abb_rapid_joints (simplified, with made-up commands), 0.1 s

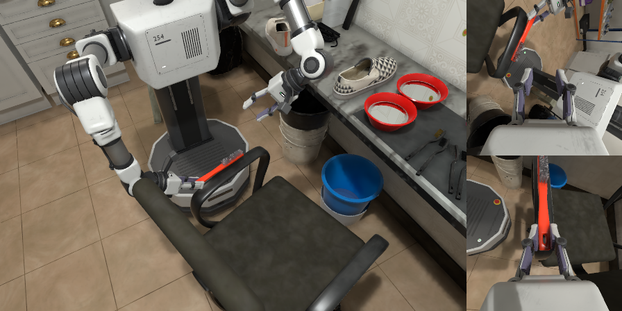R joints 114 10 104 70 -51 -5, 507 -135 708, -2 79 -61, 94 22 25, 19. L joints 138 -5 87 43 -81 123, 528 80 950, -38 -62 -69, -48 -51 71, 43. Torso joints 511. Camera 1134 -236 1576, -60 23 -77, 44 89 -8
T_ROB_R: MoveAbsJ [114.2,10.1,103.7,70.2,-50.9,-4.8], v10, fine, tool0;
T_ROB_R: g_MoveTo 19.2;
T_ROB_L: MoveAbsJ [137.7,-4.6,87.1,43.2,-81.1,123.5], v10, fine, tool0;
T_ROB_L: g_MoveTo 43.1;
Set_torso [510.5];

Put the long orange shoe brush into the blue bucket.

T_ROB_R: MoveAbsJ [115.2,10.6,104.0,69.1,-51.0,-3.9], v80, fine, tool0;
T_ROB_R: g_MoveTo 0.5;
T_ROB_L: MoveAbsJ [137.7,-4.6,87.0,43.1,-81.0,123.5], v10, fine, tool0;
